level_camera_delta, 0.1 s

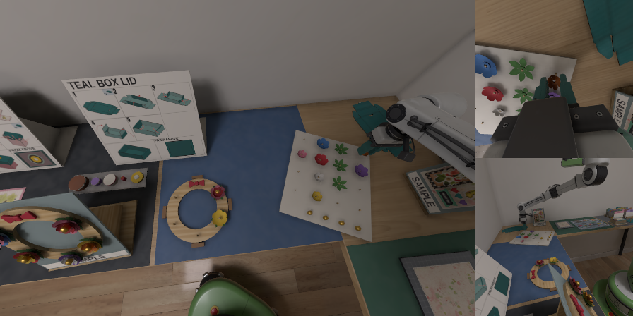R 482 529 268, 0 100 0, 100 0 1, 25. Base. Head 29 66. Camera 575, 0 91 41, 100 0 0

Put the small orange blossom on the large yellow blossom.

R467482486500494500499 B500500500
